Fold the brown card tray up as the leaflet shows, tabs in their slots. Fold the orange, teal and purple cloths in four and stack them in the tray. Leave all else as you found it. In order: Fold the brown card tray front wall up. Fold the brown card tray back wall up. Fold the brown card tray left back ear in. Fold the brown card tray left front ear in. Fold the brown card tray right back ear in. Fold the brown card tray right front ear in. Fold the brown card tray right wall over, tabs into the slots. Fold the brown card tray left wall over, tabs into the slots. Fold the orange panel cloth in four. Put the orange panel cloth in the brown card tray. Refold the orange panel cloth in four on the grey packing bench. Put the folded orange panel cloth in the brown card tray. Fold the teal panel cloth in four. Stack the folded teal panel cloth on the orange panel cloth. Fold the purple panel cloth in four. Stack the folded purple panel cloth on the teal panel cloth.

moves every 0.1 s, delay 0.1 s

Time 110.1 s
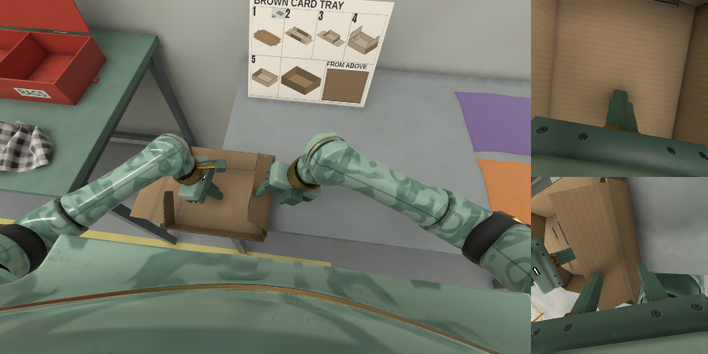C563 R503630308455589506588546489053e592591272 L467653314533594494480501402000e399594266 E507563

R494512501500500504500
R495510501
R497507501
R499503501500500500500
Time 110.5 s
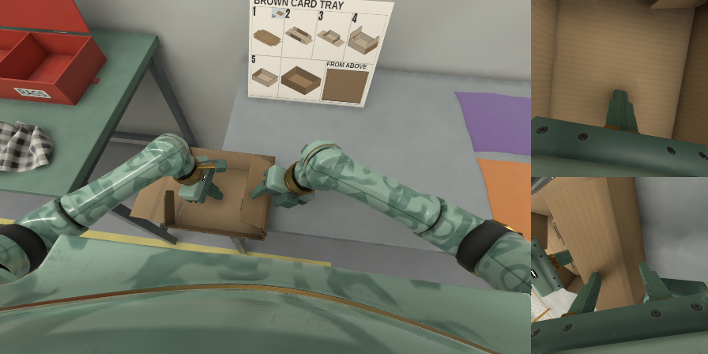C563 R500634308450587506586550490059e591594269 L467653314533594494480501402000e399594266 E507563

hold
hold
R501503500
R500505500
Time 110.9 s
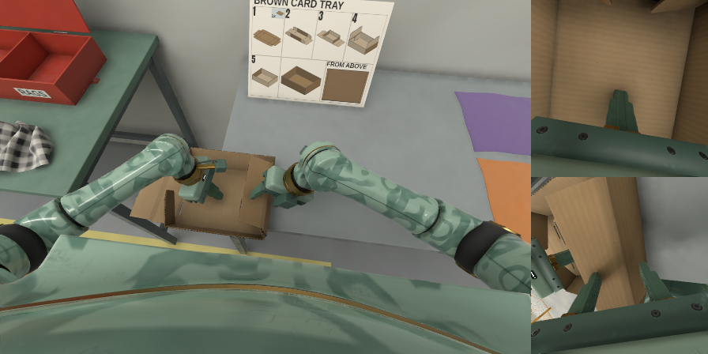C563 R500635308450586506586551490059e591594269 L467653314533594494480501402000e399594266 E507563

R500507500
R500507501500500499496
R500508501500500498500
R501508500499500495493
